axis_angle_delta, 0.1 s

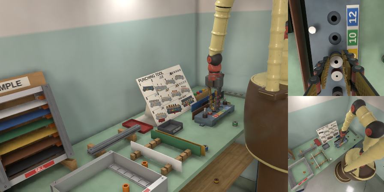R 475 31 898, -1 0 -100, -94 -35 1, 26. Base. Camera -640 997 1483, 86 -40 -33, -44 -89 -7

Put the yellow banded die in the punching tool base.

position: 0.0 0.0 -0.4; gripper: 0.0
base: 0.0 0.0 0.0
